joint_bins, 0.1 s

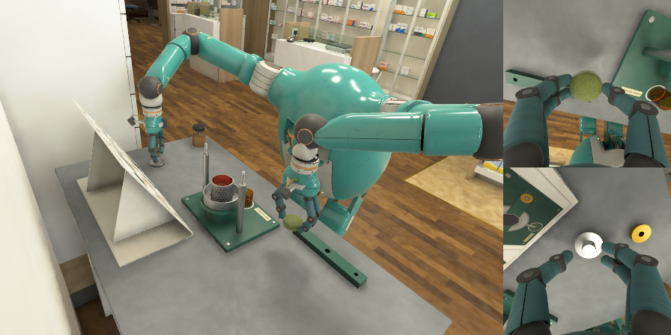R joints 126 104 -113 113 -81 69 -16, 434 -417 46, 1 1 -100, -69 -72 -1, 41, tips 0 -30 145, 12 29 147, -12 28 147. L joints 132 73 -98 126 -77 74 -9, 415 156 103, 1 -1 -100, 7 -100 1, 43, tips 0 30 145, 12 -29 147, -12 -30 147. Torso joints 376. Base. Camera 931 445 590, -65 -55 -52, -68 73 8

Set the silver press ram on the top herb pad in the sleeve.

126 127 127 127 127 126 128 66 128 129 128 128 127 128 128 127 128 135 123 135 131 137 133 138 57 128 128 128 128 128 128 128 128 127 128 128 128 128
